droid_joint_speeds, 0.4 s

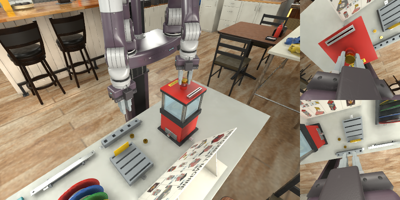R joints 38 10 37 110 0 23 -36, 302 -378 333, 0 0 -100, -3 -100 0, 17. L joints -41 22 28 93 0 35 0, 363 -74 355, 1 -1 -100, -66 -75 0, 30. Torso joints 878. Base. Camera 721 -618 772, -57 51 -64, 68 73 -2

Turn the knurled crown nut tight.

[0.00, 0.00, 0.00, 0.00, 0.00, 0.00, 0.00, 0.82, 0.02, 0.01, 0.00, -0.01, 0.05, 0.01, -2.21, 0.98, 0.000, 0.000, 0.000, 0.000]
